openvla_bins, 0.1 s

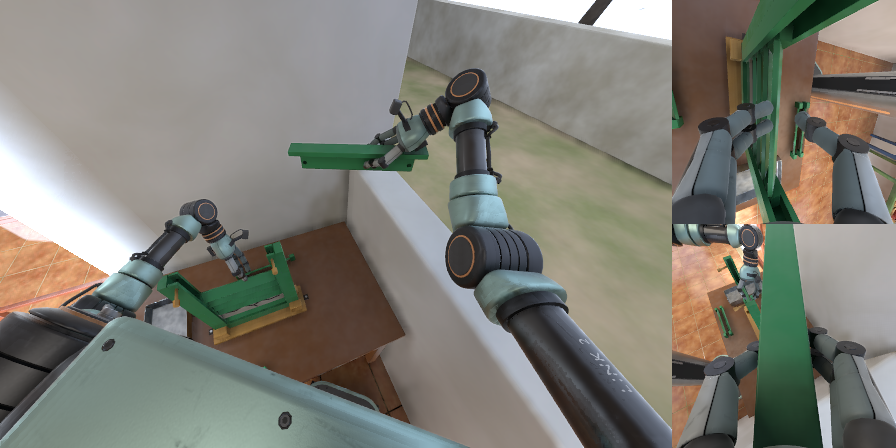R 84 -162 567, -75 37 55, 8 -77 63, 14, tips 0 -15 145, 12 16 146, -12 16 146. L -301 160 730, 33 81 47, 34 36 -87, 24, tips 0 21 146, 12 -20 146, -12 -20 147. Base. Head 17 50. Camera 979, 0 -64 -77

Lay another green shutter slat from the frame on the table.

128 128 128 128 128 128 0 128 128 128 128 128 128 128 128 128 129 136 134 128 128 127 48 128 128 128 128 128 128 128 128 128 128 128 128 128 128
